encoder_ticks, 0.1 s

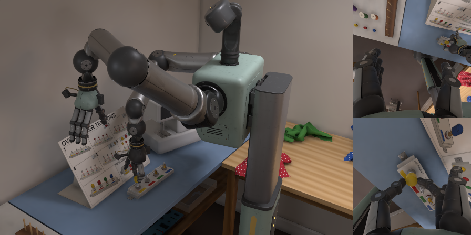R joints 90 -3 -115 98 -65 -4 -131, 396 68 82, 0 0 -100, 77 -63 0, 21, tips 0 -21 145, 23 87 141, 0 17 146, -23 78 145. L joints 162 53 -141 122 -83 38 -128, 409 341 428, 0 0 -100, 0 -100 0, 126, tips 0 76 145, 23 -74 147, 0 -74 147, -23 -74 147. Torso joints 810. Base. Camera -324 1325 1047, 36 -83 -43, -91 -41 2
3072,2016,745,3159,1303,2008,559,21,0,-21,145,23,87,141,0,17,146,-23,78,145,3895,2652,443,3431,1101,2480,594,126,0,76,145,23,-74,147,0,-74,147,-23,-74,147,810,0,0,2048

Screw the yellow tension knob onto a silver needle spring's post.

3072,2016,745,3159,1303,2008,559,7,0,-13,142,23,89,140,0,4,141,-23,78,145,3895,2651,443,3431,1101,2480,594,126,0,76,145,23,-74,147,0,-74,147,-23,-74,147,810,0,0,2048
